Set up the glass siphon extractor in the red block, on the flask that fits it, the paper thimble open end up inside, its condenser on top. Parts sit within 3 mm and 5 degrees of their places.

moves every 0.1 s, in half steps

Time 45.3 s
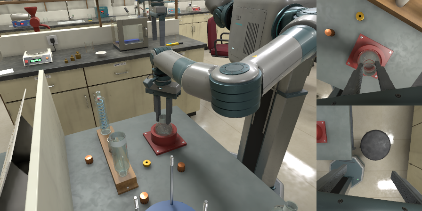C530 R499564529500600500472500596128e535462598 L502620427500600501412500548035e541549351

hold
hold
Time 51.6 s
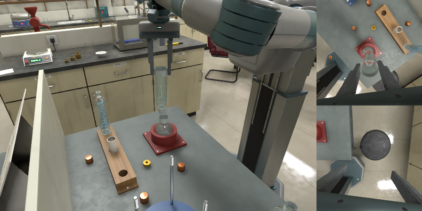C530 R499564529500600500472500596128e535462598 L501568426500600500400500508049e541516352

hold
L507504503
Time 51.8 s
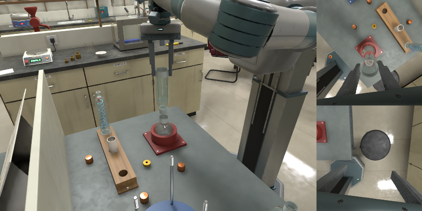C530 R499564529500600500472500596128e535462598 L502569427500600500400500508049e540517353

hold
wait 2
L504504499
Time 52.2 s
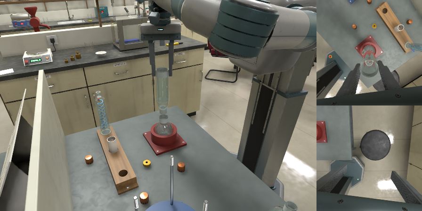C530 R499564529500600500472500596128e535462598 L502569427500600501400500508049e540517353

L504512501
L504518501
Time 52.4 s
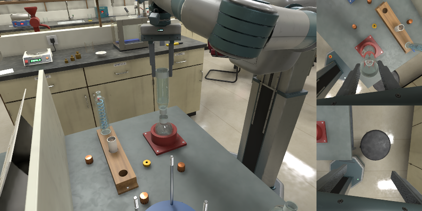C530 R499564529500600500472500596128e535462598 L502570427500600500400500508049e540517353

L504522499
L504524499
